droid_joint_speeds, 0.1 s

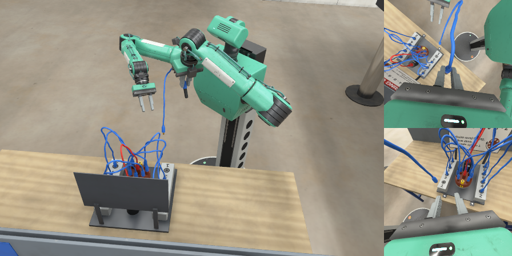R joints 97 67 -85 133 97 -46 -1, 480 -141 298, 34 68 -65, 92 -40 6, 34. L joints 124 32 -77 90 133 -107 -35, 465 96 554, -10 -25 -96, -94 33 1, 15. Torso joints 658. Base. Camera 1186 820 1219, -55 -51 -66, -71 71 4

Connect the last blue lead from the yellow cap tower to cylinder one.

[-0.31, -0.37, -0.15, -0.09, -0.01, 0.40, -0.76, 0.69, 0.01, 0.00, 0.00, 0.01, 0.01, 0.00, 0.01, 1.00, 0.000, 0.000, 0.000, 0.00]
